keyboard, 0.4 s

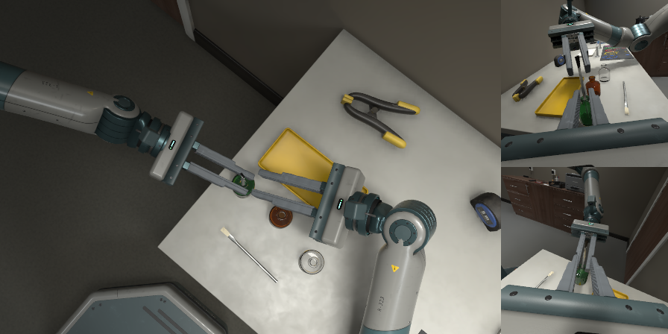R 26 884 123, -85 42 31, 34 0 94, 26. L -9 936 134, 88 26 -40, -42 0 -91, 19. Camera 1005, 0 99 17, 100 0 0

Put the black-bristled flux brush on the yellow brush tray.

R> a16 f7 w7 k1 L> x19
